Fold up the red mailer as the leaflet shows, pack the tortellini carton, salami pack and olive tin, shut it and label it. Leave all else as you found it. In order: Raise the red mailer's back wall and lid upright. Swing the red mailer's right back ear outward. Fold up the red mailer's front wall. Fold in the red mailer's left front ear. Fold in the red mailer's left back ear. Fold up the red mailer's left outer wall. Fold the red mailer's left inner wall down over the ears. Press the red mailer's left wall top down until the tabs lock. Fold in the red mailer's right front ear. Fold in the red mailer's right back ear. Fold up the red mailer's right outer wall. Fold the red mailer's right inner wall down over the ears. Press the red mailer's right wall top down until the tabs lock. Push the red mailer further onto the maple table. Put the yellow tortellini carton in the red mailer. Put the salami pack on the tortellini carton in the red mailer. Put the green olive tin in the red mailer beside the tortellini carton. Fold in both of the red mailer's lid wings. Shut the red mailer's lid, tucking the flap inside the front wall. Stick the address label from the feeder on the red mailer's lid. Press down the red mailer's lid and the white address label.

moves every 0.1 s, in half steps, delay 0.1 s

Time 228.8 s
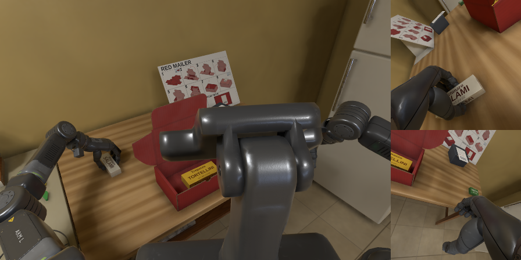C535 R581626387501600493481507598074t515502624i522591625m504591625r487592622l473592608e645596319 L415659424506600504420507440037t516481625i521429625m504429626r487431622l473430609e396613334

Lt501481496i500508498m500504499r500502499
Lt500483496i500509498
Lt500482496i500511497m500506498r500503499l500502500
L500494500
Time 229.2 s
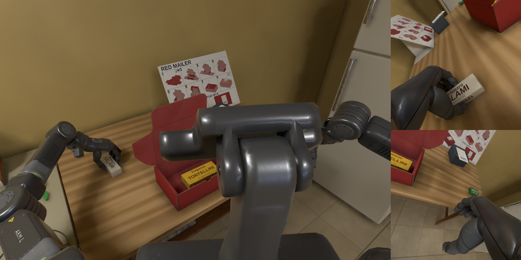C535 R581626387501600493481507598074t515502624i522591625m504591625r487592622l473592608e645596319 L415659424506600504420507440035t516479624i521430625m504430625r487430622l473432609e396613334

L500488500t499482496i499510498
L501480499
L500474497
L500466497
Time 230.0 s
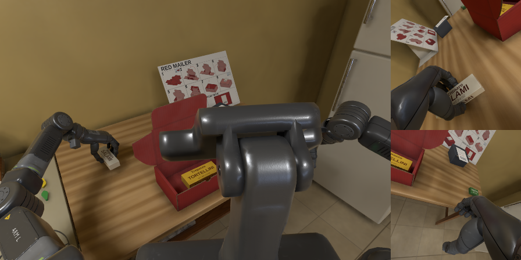C535 R581626387501600493481507598074t515502624i522591625m504591625r487592622l473592608e645596319 L415650424506600504420507440034t516479624i520430625m504430625r487431622l472433609e396610334

hold
L500480497
L501462493500496500500
L507440479501486501500t498482496i500510498
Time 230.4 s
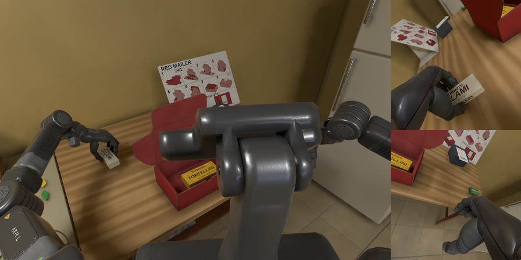C535 R581626387501600493481507598074t515502624i522591625m504591625r487592622l473592608e645596319 L415646424506600504421507439034t516479624i520430625m504430625r487431622l472433609e395608334

L512432463501474501500e458470446
L514440452500468500500e457476439
L516458448499464499500e459484433
L517474446499462499500
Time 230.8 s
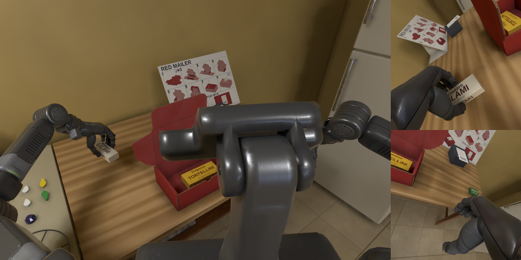C535 R581626387501600493481507598074t515502624i522591625m504591625r487592622l473592608e645596319 L417635415504600505436507424034t515480624i521430625m504430625r487431622l472433610e386604321

L517476446500462500500
L519476448501464499500
L520478446500464497500
L522480445499462499500
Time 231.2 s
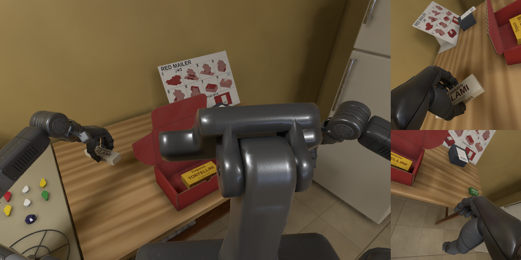C535 R581626387501600493481507598074t515502624i522591625m504591625r487592622l473592608e645596319 L421630404503600507459507409034t515480624i521430625m504430625r487431622l472433610e381601309

L524480442500462500500
L529482438500464500500
L533484434499464499500
L542488425499462499500
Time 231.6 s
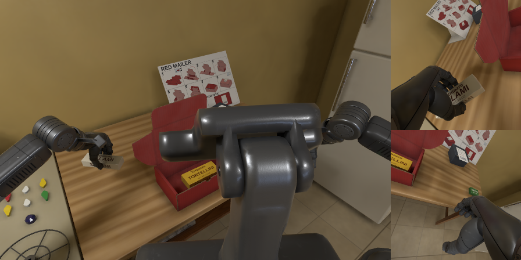C535 R581626387501600493481507598074t515502624i522591625m504591625r487592622l473592608e645596319 L427627391501600507485507401034t515480624i521430625m504430625r487431622l472433610e378600301

L551494418499462499500
L557498416499464499500t497482496m501505499r501503499l501502500
L560498418497464500500e507486524
L574498435497464500500
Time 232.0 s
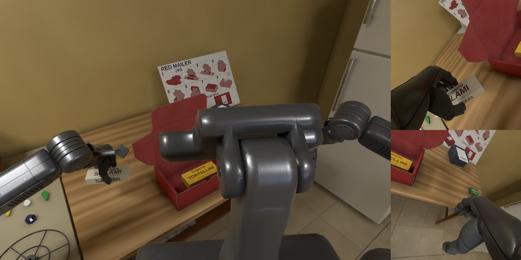C535 R581626387501600493481507598074t515502624i522591625m504591625r487592622l473592608e645596319 L438627373499600507513507401035t515480624i521430625m504430625r487431622l473433610e378598301

L585500461497466500500
L593502501497474500500
L594500539497482500500e580484643
L593500557497486500500e585464624
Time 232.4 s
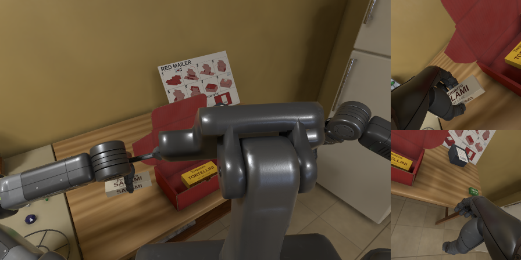C535 R581626387501600493481507598074t515502624i522591625m504591625r487592622l473592608e645596319 L457627372498600507532507406035t514480624i521430625m504430625r488430622l473433610e390596327

L590500557500486500500e586442598
L587500554500488500500e589434578
L587498554500488500500t499481496r500502499l499501499e594434567
L587498557500488500500e599446560
